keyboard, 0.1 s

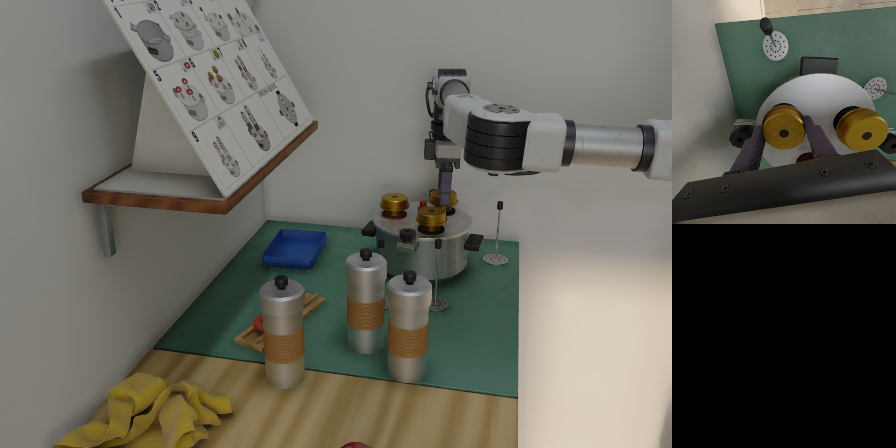R 218 488 1339, -1 100 1, -9 1 -100, 52. Base. Camera 633, 0 38 92, 100 1 0

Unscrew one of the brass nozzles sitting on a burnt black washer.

> q13 x10
